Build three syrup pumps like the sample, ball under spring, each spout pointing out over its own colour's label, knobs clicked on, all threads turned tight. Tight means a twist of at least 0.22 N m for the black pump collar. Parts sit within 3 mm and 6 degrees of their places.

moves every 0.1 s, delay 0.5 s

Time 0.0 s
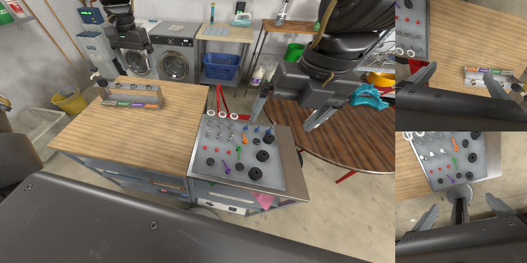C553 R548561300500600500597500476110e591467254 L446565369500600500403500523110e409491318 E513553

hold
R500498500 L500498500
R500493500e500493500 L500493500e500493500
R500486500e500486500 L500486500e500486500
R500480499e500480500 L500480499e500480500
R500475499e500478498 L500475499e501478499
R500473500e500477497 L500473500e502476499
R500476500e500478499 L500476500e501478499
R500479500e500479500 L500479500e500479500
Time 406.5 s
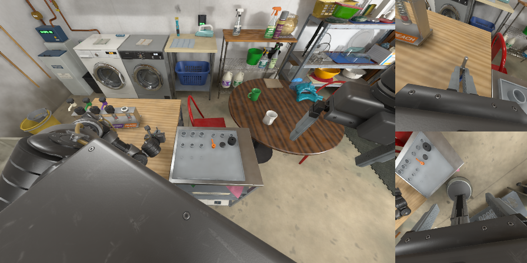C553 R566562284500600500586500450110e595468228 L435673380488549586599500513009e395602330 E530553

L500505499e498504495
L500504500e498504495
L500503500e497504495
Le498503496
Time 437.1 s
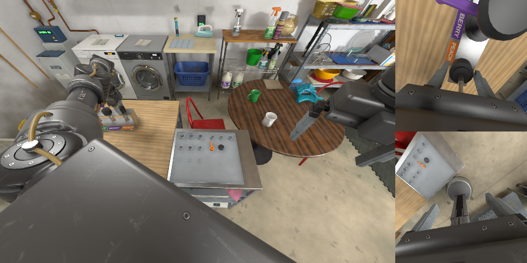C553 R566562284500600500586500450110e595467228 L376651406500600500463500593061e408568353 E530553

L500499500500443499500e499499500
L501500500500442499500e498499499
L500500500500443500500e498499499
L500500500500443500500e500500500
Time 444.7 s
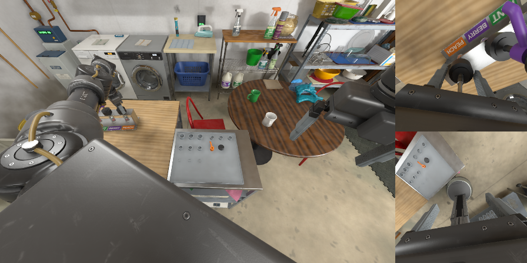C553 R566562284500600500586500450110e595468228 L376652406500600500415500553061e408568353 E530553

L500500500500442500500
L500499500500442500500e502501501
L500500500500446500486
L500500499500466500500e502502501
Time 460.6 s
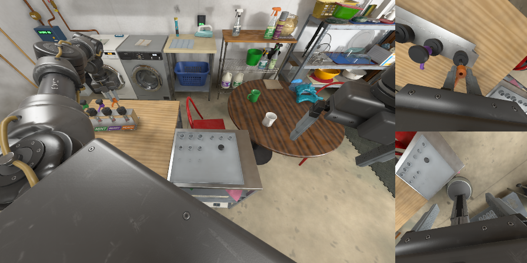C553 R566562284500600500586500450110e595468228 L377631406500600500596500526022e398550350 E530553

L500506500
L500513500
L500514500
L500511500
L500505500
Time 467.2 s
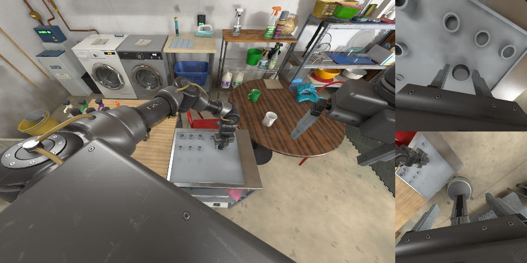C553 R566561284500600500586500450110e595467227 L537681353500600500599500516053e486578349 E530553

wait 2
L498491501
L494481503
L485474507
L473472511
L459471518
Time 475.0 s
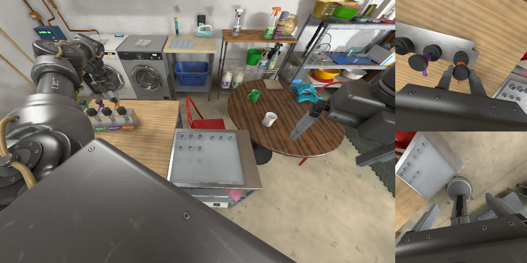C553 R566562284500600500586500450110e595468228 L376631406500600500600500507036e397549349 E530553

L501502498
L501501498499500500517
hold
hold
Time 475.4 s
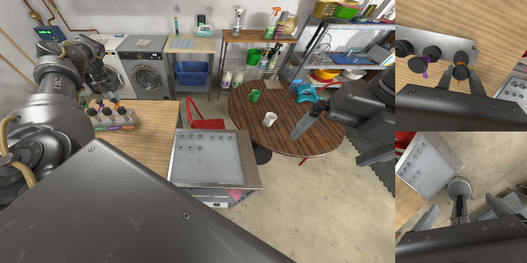C553 R566562284500600500586500450110e595468227 L377632406501600498600499499036e399550350 E530553

hold
hold
hold
hold
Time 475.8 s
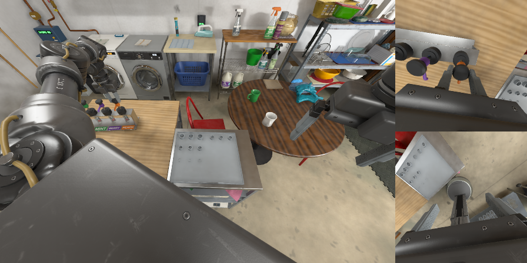C553 R566562284500600500586500450110e595468228 L376633406501600498600499498037e399551350 E530553

hold
L500491500501500500500
L500482500502500501500
L500473500503500501500
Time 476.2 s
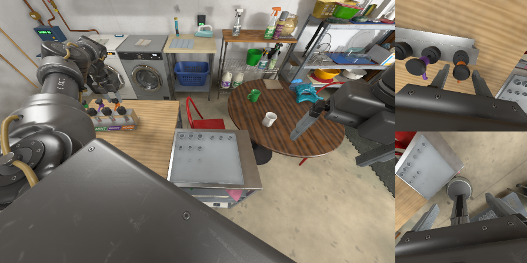C553 R566562284500600500586500450110e595468228 L377633405501600498600499498053e400551351 E530553

L499467500503500501500
L499464500503500501500
L499464500503500502500
L495465500
L490469500
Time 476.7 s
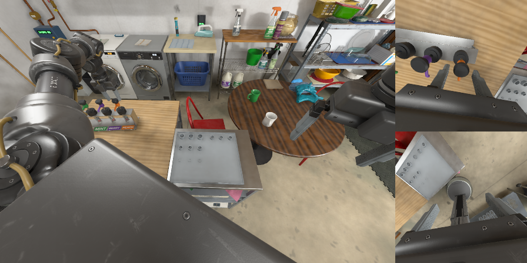C553 R566562284500600500586500450110e595468227 L376627405500600500600500498053e396546348 E530553

L489476500
L492484500
L495493499
L498498500
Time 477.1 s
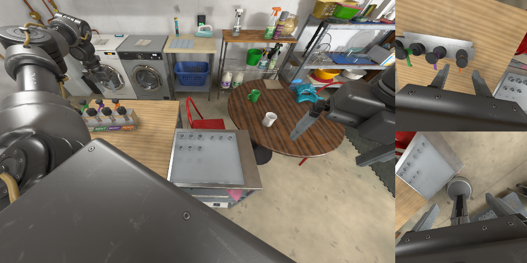C553 R566562284500600500586500450110e595468228 L375611406498600504600502498053e392538345 E530553

hold
hold
hold
hold
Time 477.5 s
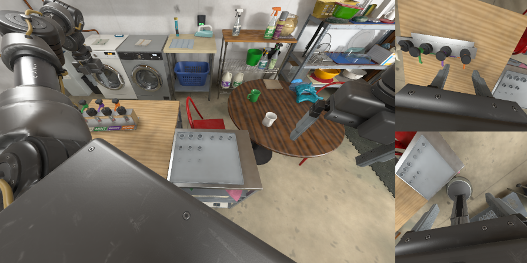C553 R566562284500600500586500450110e595468228 L372604405498600504600502498053e396533346 E530553

hold
hold
L501500499
hold
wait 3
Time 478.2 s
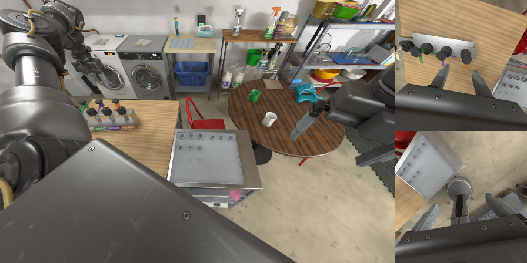C553 R566562284500600500586500450110e595468228 L372604406498600504600502498053e396534347 E530553

hold
hold
hold
hold
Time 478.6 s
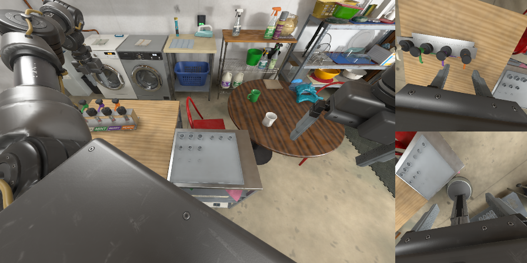C553 R566562284500600500586500450110e595468228 L372604405498600504600502498053e396533346 E530553

hold
hold
hold
hold
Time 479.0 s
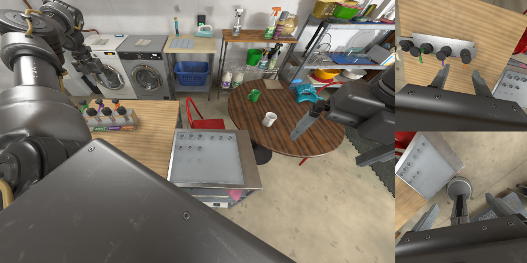C553 R566562284500600500586500450110e595468228 L372604405498600504600502498053e396533346 E530553

hold
hold
hold
hold
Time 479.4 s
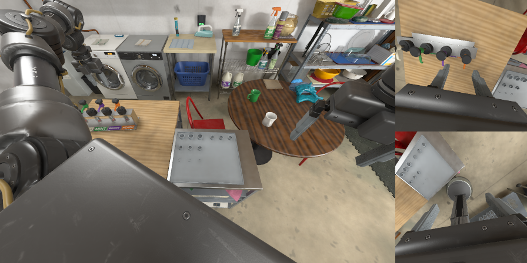C553 R566562284500600500586500450110e595468228 L372604405498600504600502498053e396533346 E530553

done
